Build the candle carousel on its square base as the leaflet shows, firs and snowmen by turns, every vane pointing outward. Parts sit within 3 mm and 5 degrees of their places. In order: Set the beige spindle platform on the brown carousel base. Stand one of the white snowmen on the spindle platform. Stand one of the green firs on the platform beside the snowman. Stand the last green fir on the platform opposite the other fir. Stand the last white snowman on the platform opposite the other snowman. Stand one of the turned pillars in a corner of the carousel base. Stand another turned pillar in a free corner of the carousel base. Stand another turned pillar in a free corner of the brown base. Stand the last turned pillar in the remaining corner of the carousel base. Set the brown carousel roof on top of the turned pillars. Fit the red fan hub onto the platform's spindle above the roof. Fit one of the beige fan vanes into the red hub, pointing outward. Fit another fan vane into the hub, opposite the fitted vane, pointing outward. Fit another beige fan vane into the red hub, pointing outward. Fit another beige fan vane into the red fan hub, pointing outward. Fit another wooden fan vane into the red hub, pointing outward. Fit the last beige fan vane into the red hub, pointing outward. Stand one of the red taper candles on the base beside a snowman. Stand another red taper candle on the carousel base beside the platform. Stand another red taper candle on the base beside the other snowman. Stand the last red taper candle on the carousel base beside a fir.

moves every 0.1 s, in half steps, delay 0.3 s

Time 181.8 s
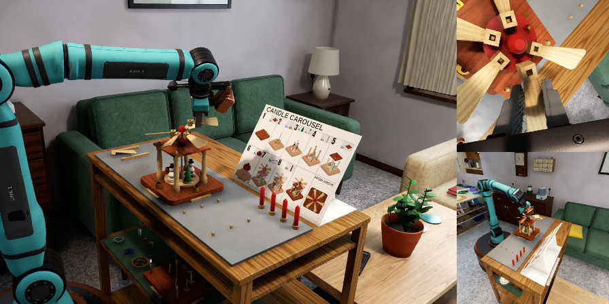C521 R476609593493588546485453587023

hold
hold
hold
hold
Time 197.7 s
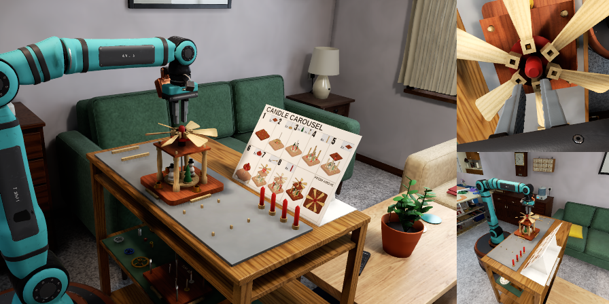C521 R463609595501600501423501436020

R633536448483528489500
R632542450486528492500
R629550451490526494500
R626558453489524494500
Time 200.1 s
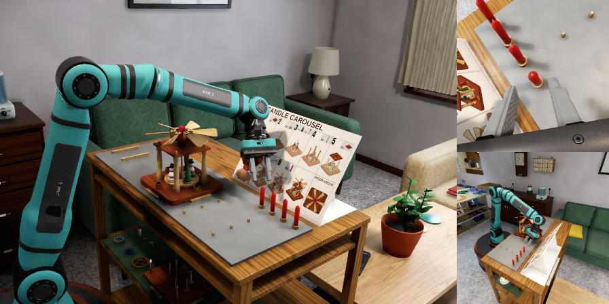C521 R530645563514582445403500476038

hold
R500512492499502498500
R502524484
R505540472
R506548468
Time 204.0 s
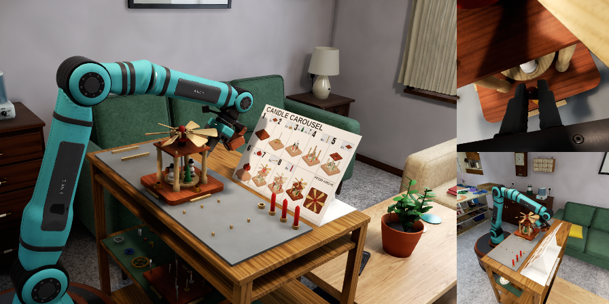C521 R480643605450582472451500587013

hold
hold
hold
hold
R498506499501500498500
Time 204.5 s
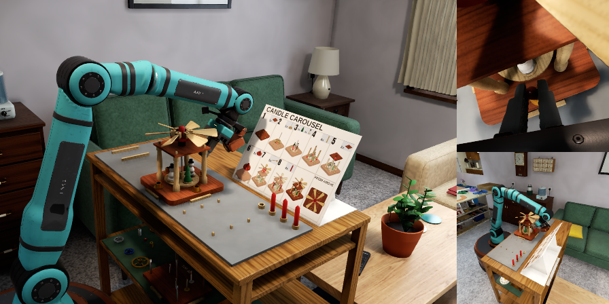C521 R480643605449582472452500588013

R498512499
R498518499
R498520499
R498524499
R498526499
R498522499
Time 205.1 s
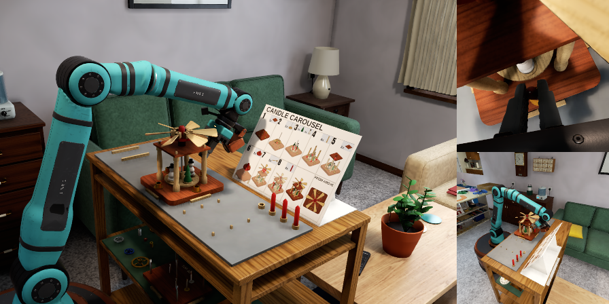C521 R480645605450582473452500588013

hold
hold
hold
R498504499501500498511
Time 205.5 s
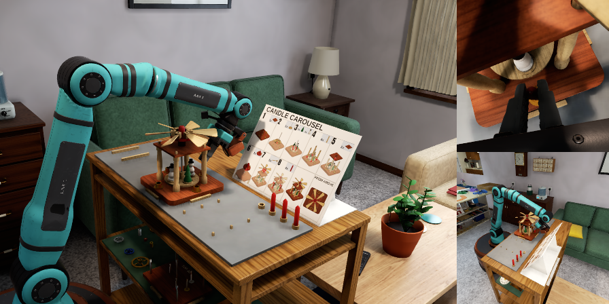C521 R480648605450582472452500588013

hold
hold
hold
hold
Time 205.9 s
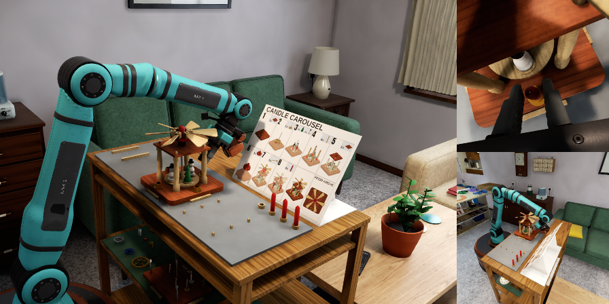C521 R480649605450582473452500588024

hold
R509486505
R520468509
R536442513500504500500
R549426506499512502500
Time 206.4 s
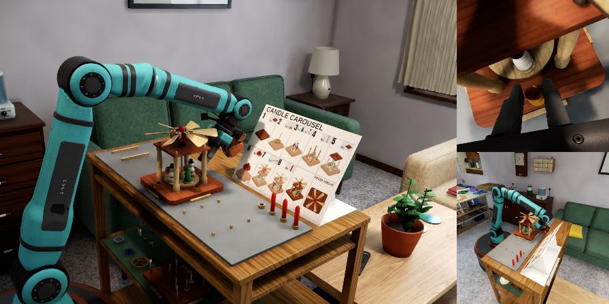C521 R480649605450582473452500588024

R554430472499536502500
R553446433499560502500
R551464396499580502500
R553472383499588502514
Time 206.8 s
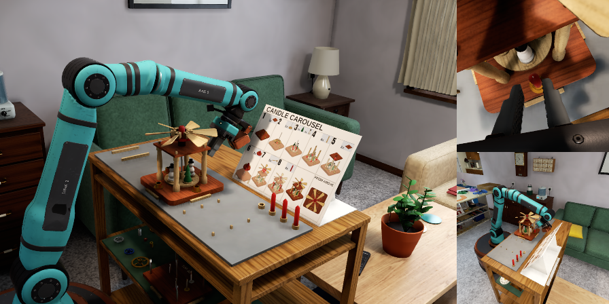C521 R486640607449582474455500589024

R556480382500592502500
R562484386500592502500
R569490390500592502500
R578498394501592504500
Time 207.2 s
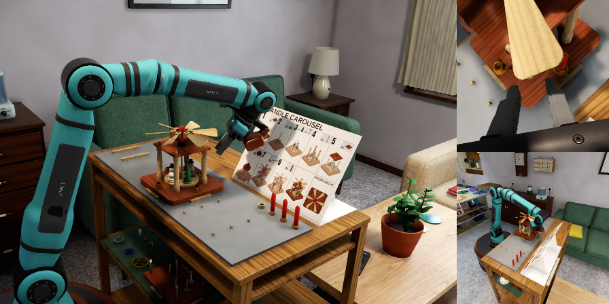C521 R495633591442581498496500600038

R586506397501592504500
R590510397501592502500
R588516399503592501500
R589522403503592500500
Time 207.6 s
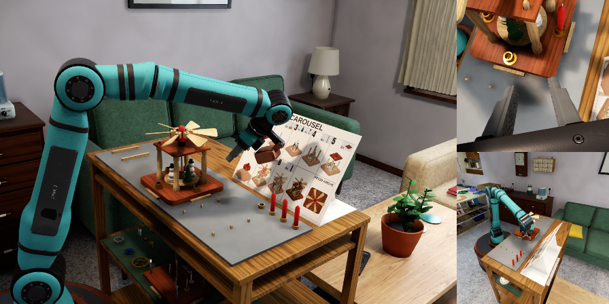C521 R507632574447580527546500589038

R589530405504592501500
R589536406504590501500
R585544412504588500500
R579548426504580500500
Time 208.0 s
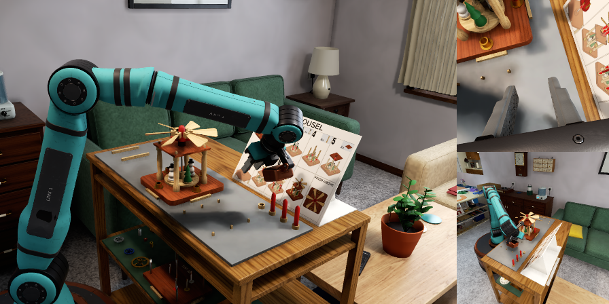C521 R521634557467579552584500554038

R556552459504560499500
R534550491502536498500
R514536509
hold
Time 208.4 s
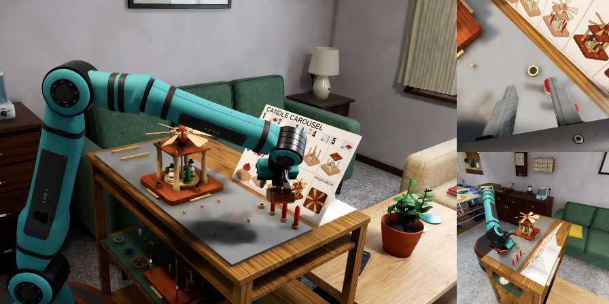C521 R535641544494577564600501509038

R500506504498502500500
hold
hold
hold
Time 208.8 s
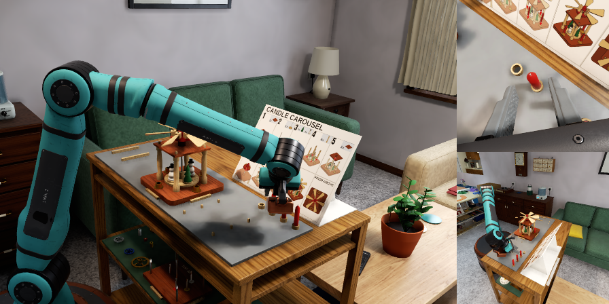C521 R539647544501576565600500498038

R496510508500500498500
R496520516
R497534528
R499540532
R499538530
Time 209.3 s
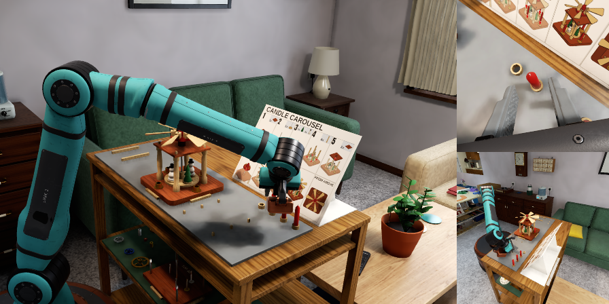C521 R539647544501577564600501498038

R499528524
hold
hold
hold
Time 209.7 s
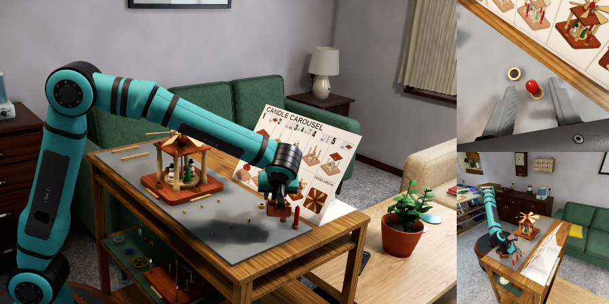C521 R539653549501577564600500498038

R496502500500500500469
hold
hold
R498500500
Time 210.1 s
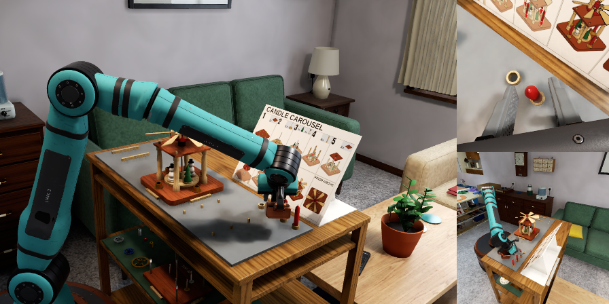C521 R539654550501577564600500498038

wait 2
R498482500
R494464502
R474444511500490498500
R446438521500476498500
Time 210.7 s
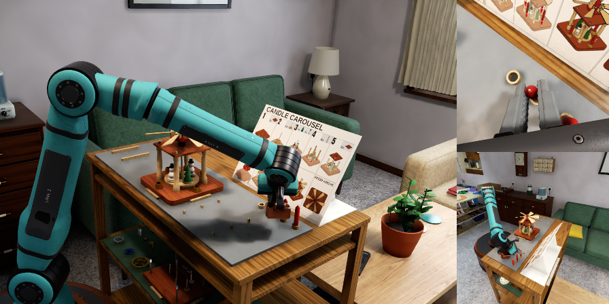C521 R539655550501577564600500498013

R413450535500460500500
R387468546500446500500
R372484553502438502500
R365492552502436500500
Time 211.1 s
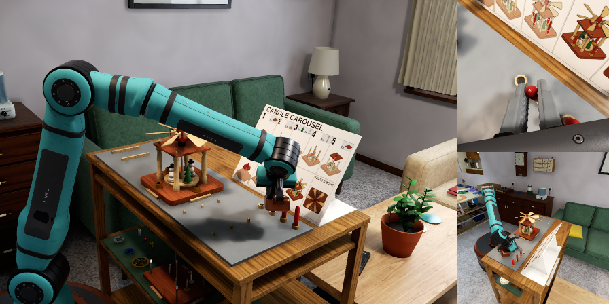C521 R536648551499577564600499502013

R362494553501434502500
R360496552500434500500
R361494553500434500500
R362494551500434500500
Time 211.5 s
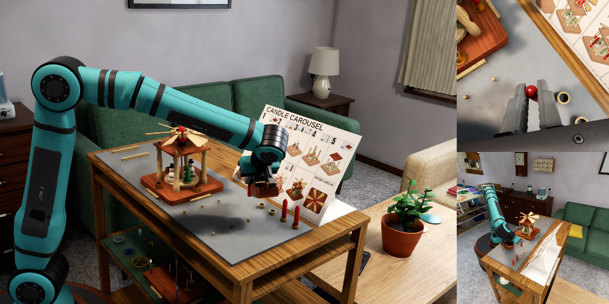C521 R517643559480577561595499532013

R368494548499436502500
R376496543499440502500
R401502535501452501500
R427508526501464502500
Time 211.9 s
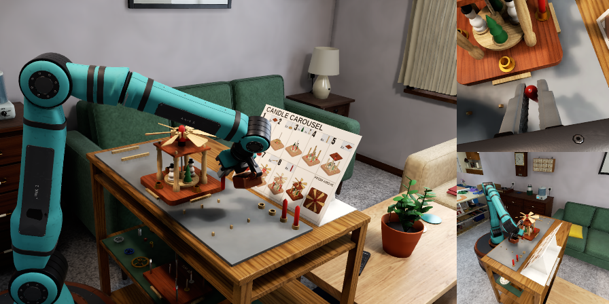C521 R496642567460577550577499563013

R458510514
R478510507500490500500
hold
hold
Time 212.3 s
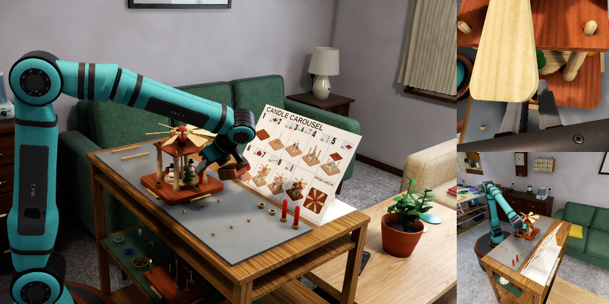C521 R479642574447577536556500583013

hold
R497502499
hold
hold
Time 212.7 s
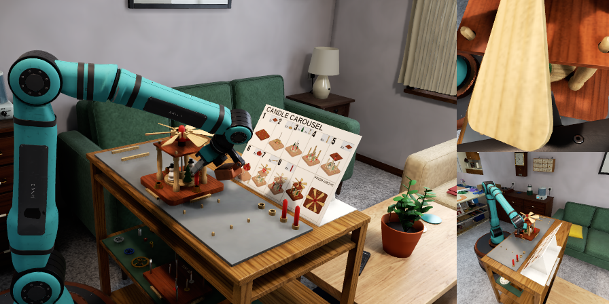C521 R476643575445577534552500585013

R499506498
R499512498
R499516498
R499518498
R497522499
R497526499
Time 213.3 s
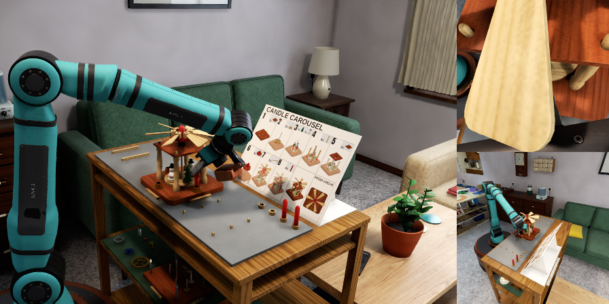C521 R476644574445577534552500585013

R498522501
hold
hold
R497504499
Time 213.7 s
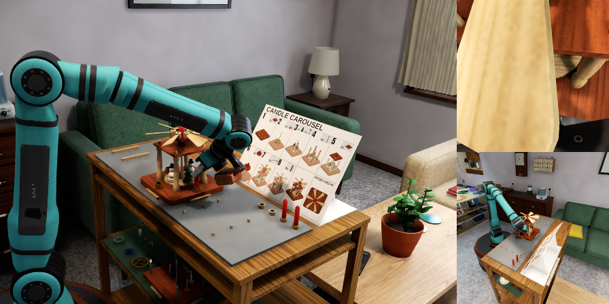C521 R476648574445576534552500585013

hold
hold
R497504499500500500511
hold
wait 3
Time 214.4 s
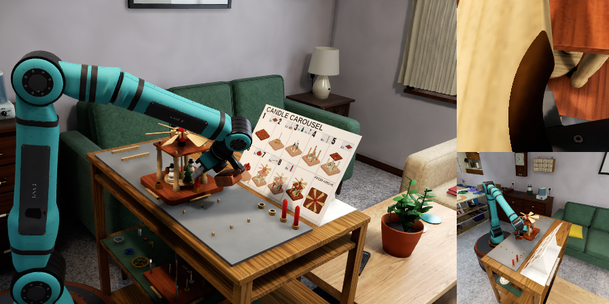C521 R476649574445576534552499585018

hold
hold
R509486495
R522470486
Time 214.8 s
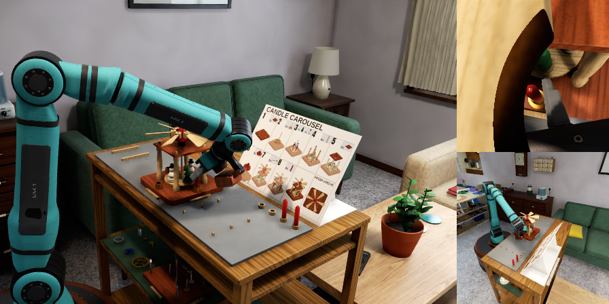C521 R476649574445576534552500585024

R542450472500506500500
R560442461500516500500
R581456448502538503500
R597478439503562505500
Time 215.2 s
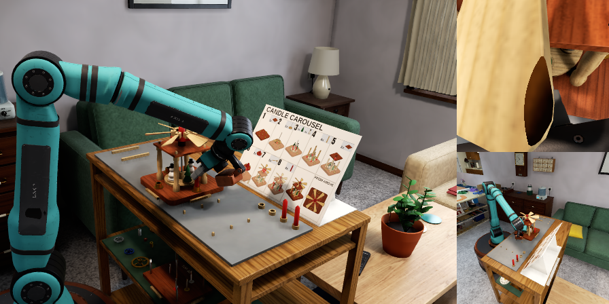C521 R477647574445576534552500585024

R606500431507580507500
R610508428508588506514
R613512427509590505500
R614514426508592503500
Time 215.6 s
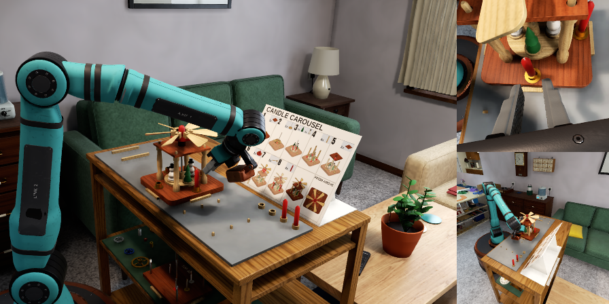C521 R489640566450575543565500576024

R615514425508592502500
R616514422508592501500
R616514419510592500500
R618514419510592499500
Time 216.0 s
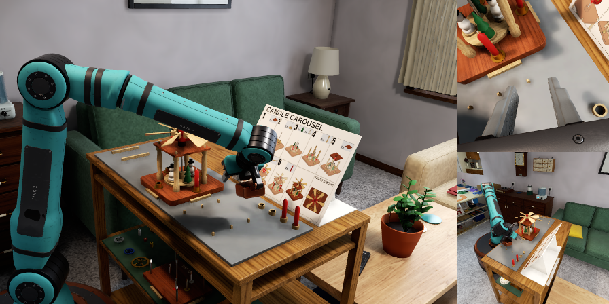C521 R508641555475571565593500536038

R615518423508590498500
R608522435508582497500
R587528462505562497500
R561532491503538497500
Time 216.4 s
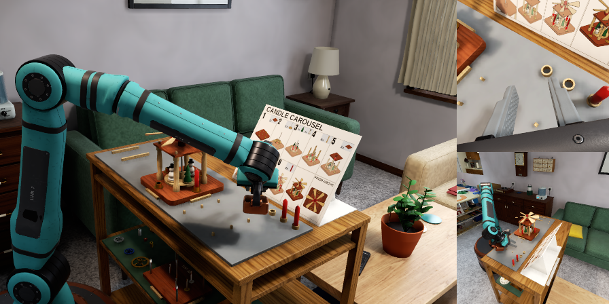C521 R527643542509568573599501486038

R532524506501520497500
R514516508
hold
hold
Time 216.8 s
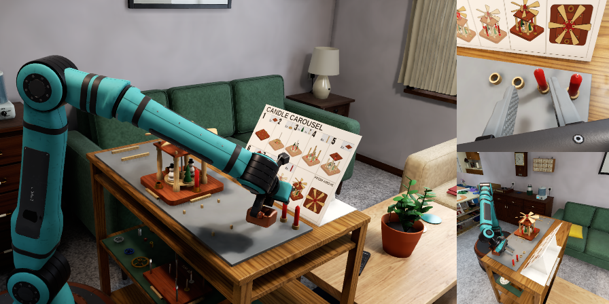C521 R542647534537565567587501451038

hold
hold
R502506508499498498500
R507514515
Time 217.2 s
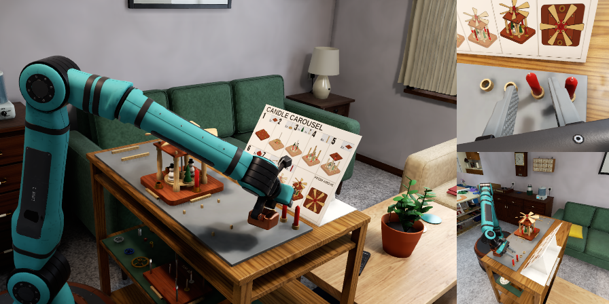C521 R544649535540565565585501448038

R512524523
R514528527
R511526526
R508518521
R503510512
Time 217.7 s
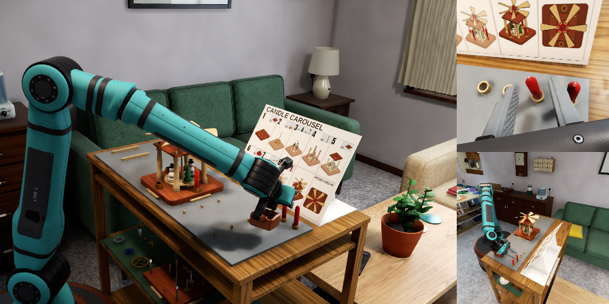C521 R546651537540565565586500448038

R500504504
hold
R497500499500500500470
hold
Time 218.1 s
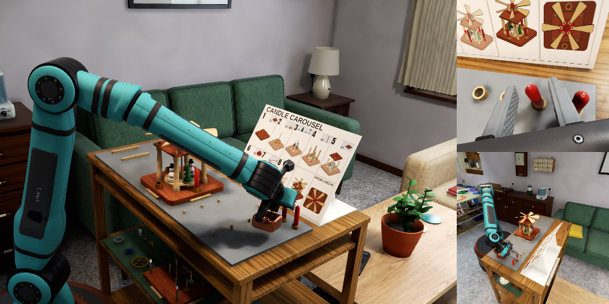C521 R547654540539565565586500448038

hold
R498500501
hold
hold
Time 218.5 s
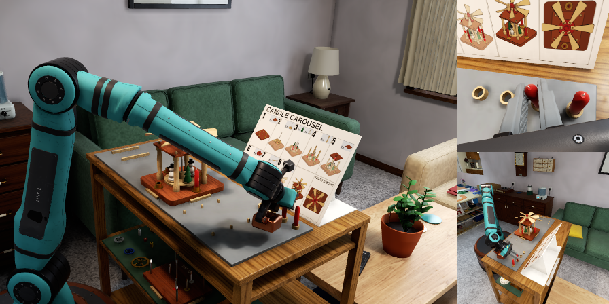C521 R547654540539565565586500448013

R497482499
R494462501
R474442507
R446434514
R410444524
R383460531
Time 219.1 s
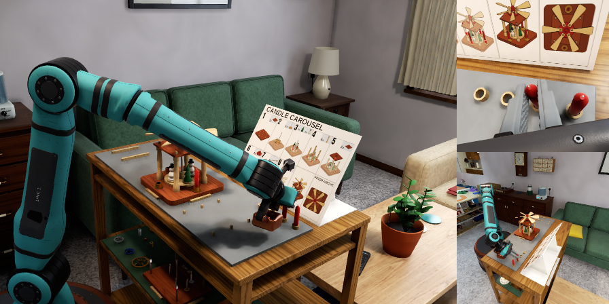C521 R547652541539565565586500448013

R367478536
R362484539
R361488538500500500500
R361488538
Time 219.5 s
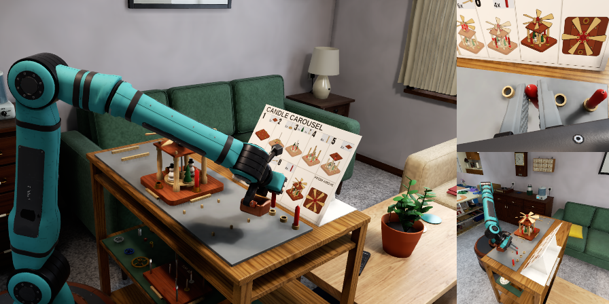C521 R536643544540565565585500448013

R359488537
R359488537
R360492536
R360494536
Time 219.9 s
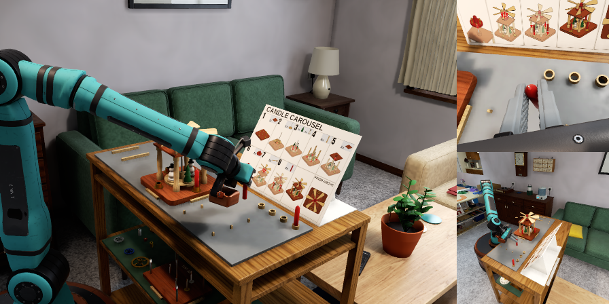C521 R514640550540564565585500448013

R360494536
R359490535
R360486536
R361486538500500500500
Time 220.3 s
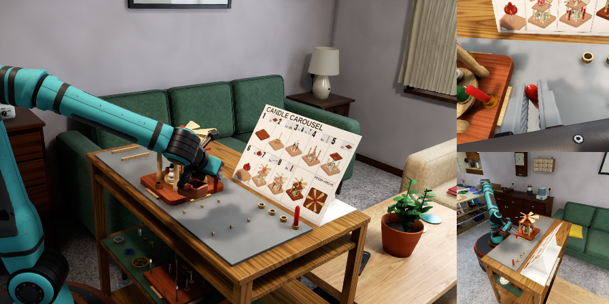C521 R492639556540564565585500448013

R368490548
R375496560
R393508574
R410520579
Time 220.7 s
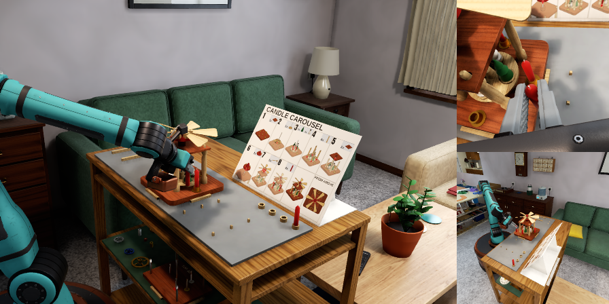C521 R470637562540564565585499448013

R439530569
R462538549
R484534527
R494526513
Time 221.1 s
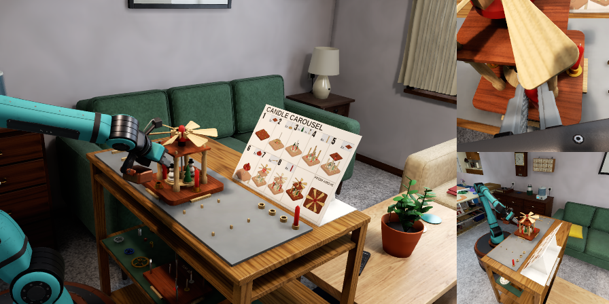C521 R451637573541565565585499447013

R499516506
hold
hold
hold
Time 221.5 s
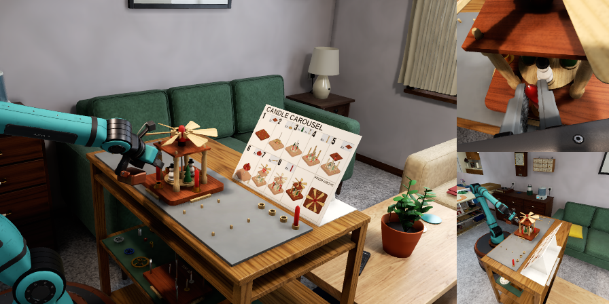C521 R447642579540564565585499448013

hold
hold
R501502497
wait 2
R502502499
hold
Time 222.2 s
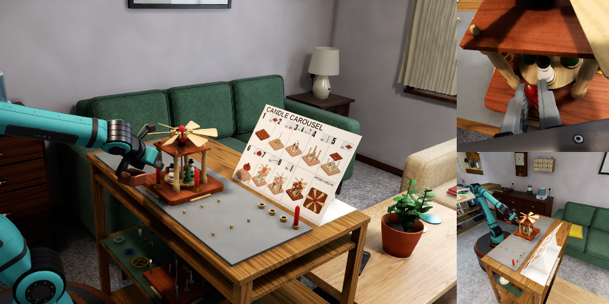C521 R447643579540564565585499448013

hold
R500508500
R499514498
R499518498
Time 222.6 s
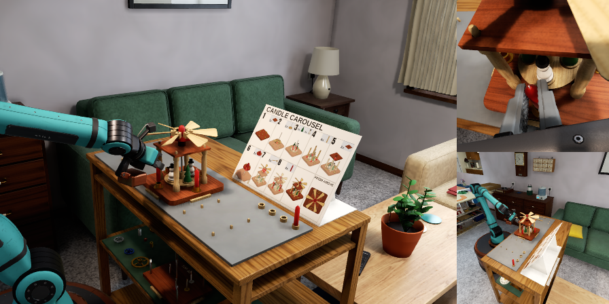C521 R447643579540564565585499448013

R499520498
R499524498
R500528500
R500522500
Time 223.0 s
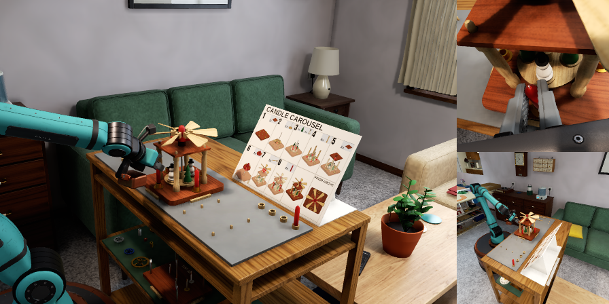C521 R447645579540564565585499448013

hold
hold
hold
R499504498500500500511
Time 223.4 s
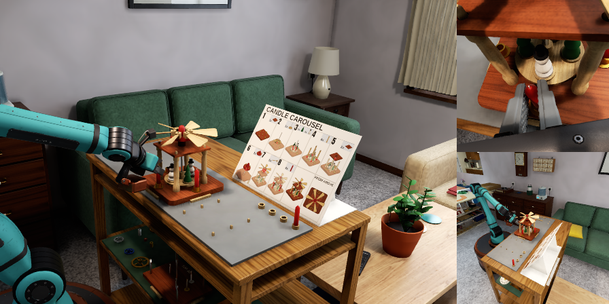C521 R447648579540564565585499448013

hold
hold
hold
hold
hold
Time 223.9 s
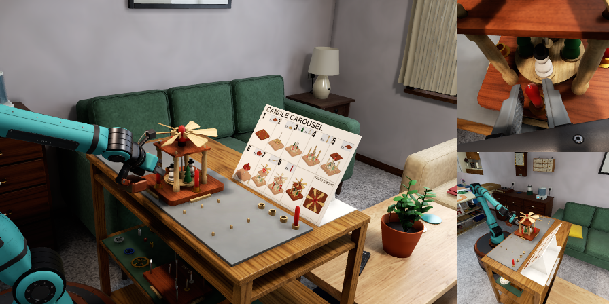C521 R447648579540564565585499448024

hold
hold
hold
R493492488
